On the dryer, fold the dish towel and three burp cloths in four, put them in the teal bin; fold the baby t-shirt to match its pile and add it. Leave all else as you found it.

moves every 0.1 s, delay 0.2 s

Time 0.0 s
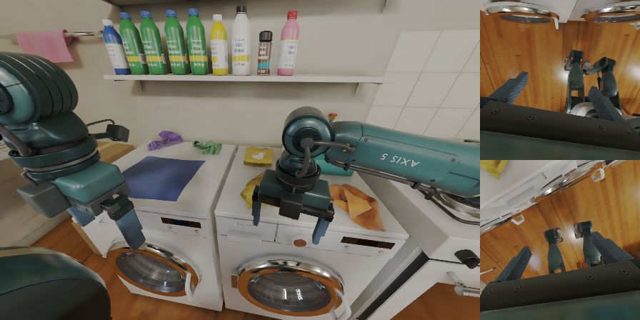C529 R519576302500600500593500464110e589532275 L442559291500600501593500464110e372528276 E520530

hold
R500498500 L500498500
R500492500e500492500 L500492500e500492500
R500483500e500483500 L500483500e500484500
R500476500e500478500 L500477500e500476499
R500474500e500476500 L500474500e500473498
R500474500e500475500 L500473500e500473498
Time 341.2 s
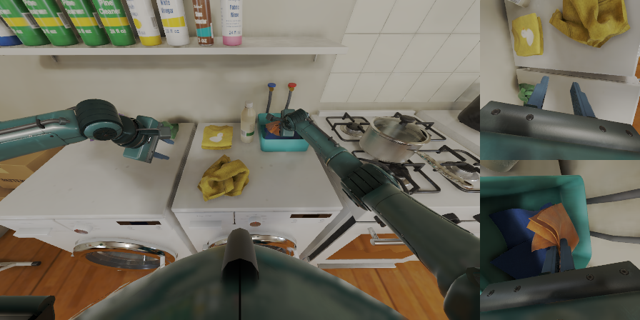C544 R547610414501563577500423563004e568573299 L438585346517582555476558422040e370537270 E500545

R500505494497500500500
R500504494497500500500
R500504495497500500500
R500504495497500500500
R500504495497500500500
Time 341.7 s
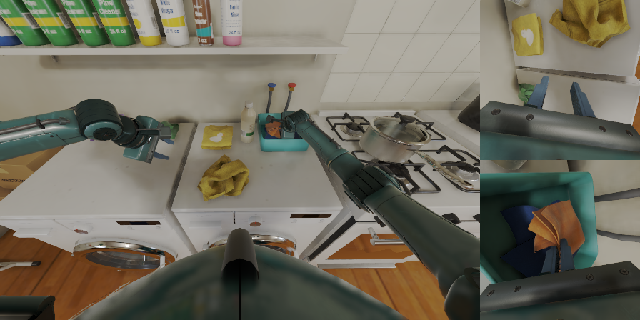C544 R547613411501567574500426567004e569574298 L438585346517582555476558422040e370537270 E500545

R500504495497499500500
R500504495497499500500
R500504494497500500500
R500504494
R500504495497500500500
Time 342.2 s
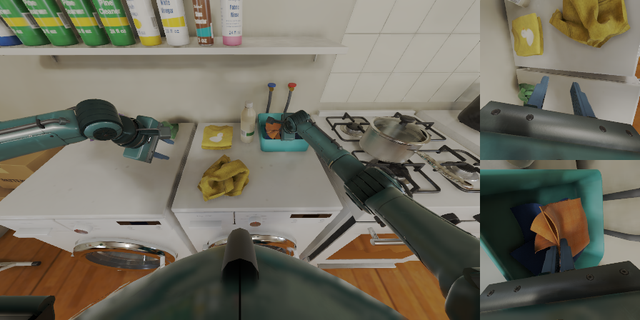C544 R547615408500571571500429571004e570575298 L438585346517582555476558422040e370537270 E500545

R500503497
hold
hold
hold
hold
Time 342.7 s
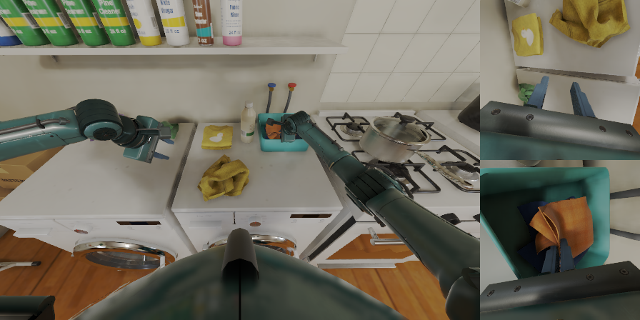C544 R547616406500573568500432573004e570576297 L438585346517582555476558422040e370537270 E500545

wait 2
R500498501501498498500
R499496502502495495500
R498494503502492492500
R497492504502491490500
R497491504503489488500
R496490505504488487500
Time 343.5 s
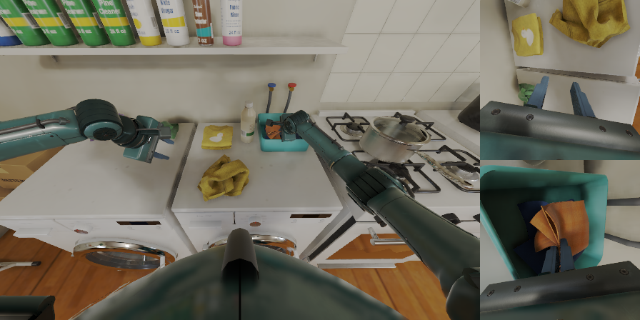C544 R546614407500571570488431571004e571575297 L438585346517582555476558422040e370537270 E500545

R496490505504488487500
R496490505504488487500
R496491505503489488500
R497492504503490489500
R497493503503491491500
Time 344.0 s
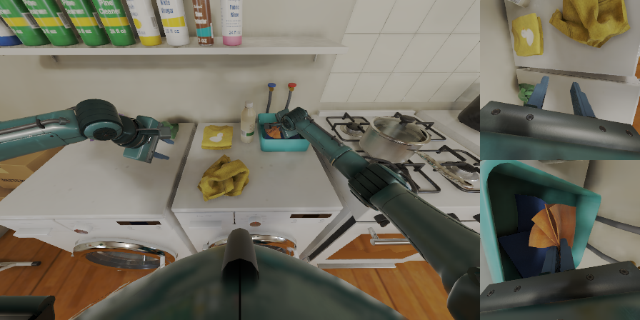C544 R544609410501567575458433561004e572572299 L438585346517582555476558422040e370537270 E500545

R498495502502493493500
R499497502501496496500
R500499501
hold
hold
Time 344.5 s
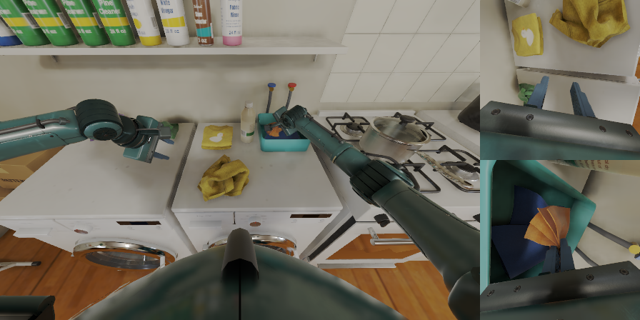C544 R543606411500564577443437553004e572570299 L438585346517582555476558422040e370537270 E500545

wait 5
R499502499
R499504499499501500500
R499505498499501501500
R499505498499501501500
R499506498499501501500
R499506498498501502500
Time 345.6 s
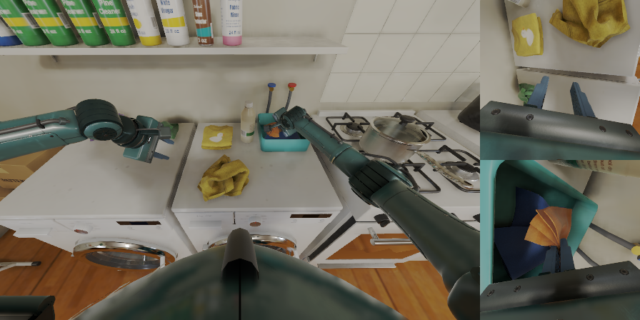C544 R543608411500565576444437554004e572571299 L438585346517582555476558422040e370537270 E500545

R500506498498502503500
R501506498498503503500
R501506498498504503500
R501505498498504504500
R502505497499504505500
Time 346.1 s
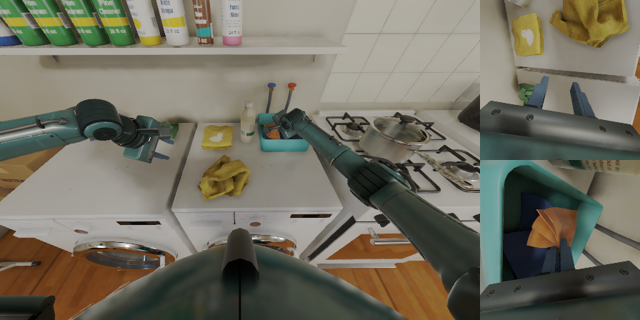C544 R543611410500567575448436557004e571572299 L438585346517582555476558422040e370537270 E500545

R504504497499504505500
R505504498498505505500
R504503498498505505500
R504503498498506506500
R505503497498506506500
